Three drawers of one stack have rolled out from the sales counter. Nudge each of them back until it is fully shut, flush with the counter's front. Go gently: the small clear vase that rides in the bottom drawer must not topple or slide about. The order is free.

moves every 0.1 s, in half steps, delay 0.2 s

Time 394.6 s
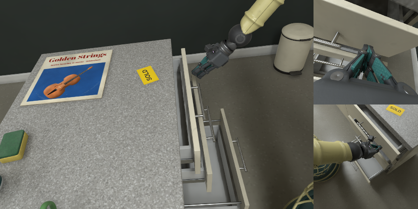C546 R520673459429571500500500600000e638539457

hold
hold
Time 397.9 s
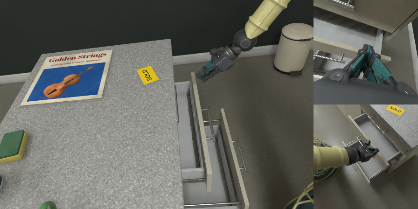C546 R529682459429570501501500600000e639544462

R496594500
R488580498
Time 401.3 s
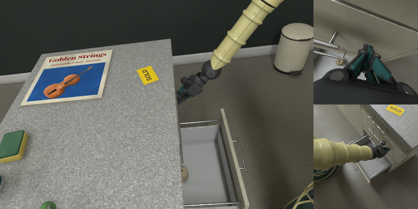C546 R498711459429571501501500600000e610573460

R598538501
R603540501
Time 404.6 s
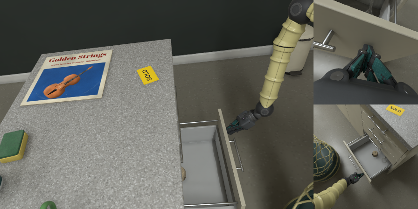C546 R561781458429571500500500600000e628625483

R436498499
R432498498
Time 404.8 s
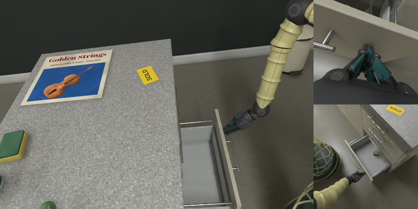C546 R556781459429571500500500600000e625625481

R431498500
R431496500
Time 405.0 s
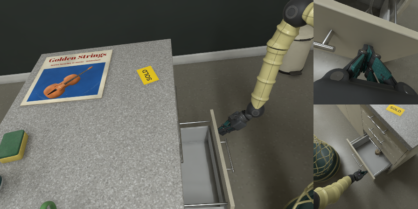C546 R549781459430571500500500600000e621625479

R431496500
R432498498
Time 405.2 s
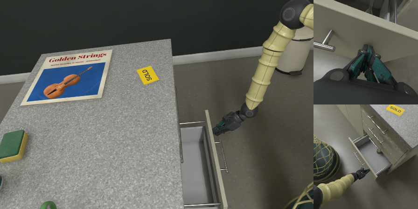C546 R541781459429571500500500600000e618626477

R432498498
R432498498
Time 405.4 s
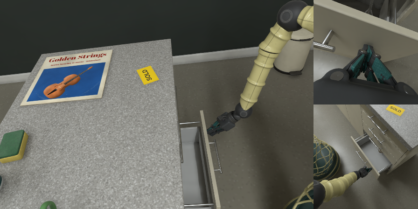C546 R534781459429571500500500600000e614627474

R432498498
R432500498
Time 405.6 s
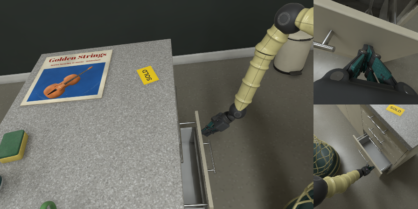C546 R527781459429571500500500600000e611628472

R432498498
R432498498
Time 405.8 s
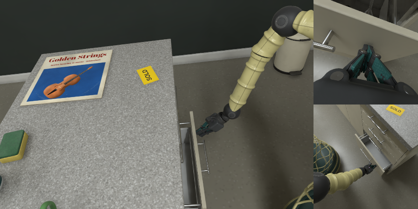C546 R519781459429571500500500600000e608630469

R432498498
R436498499
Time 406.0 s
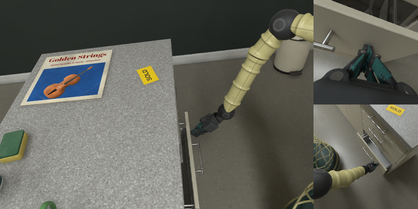C546 R512781459429571500500500600000e606632467

R441498499
R452498500
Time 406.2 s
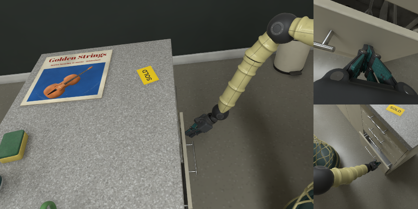C546 R505781459429571500500500600000e603634464

R462500499
R473500499
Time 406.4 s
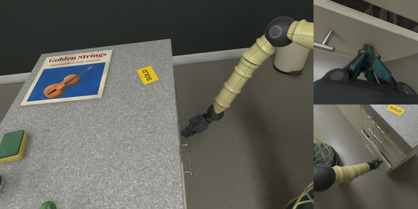C546 R499781459429571500500500600000e601636462

R479500500
R481498501
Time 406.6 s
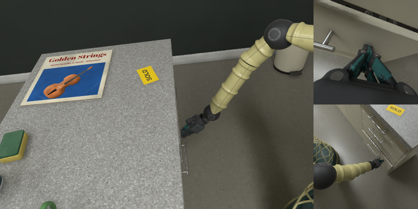C546 R496781459429571500500500600000e601637461

R482498499
R487500499
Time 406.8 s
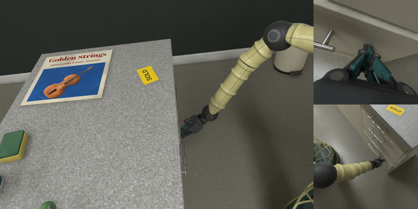C546 R494781459429571500500500600000e600638461

R489500499
hold
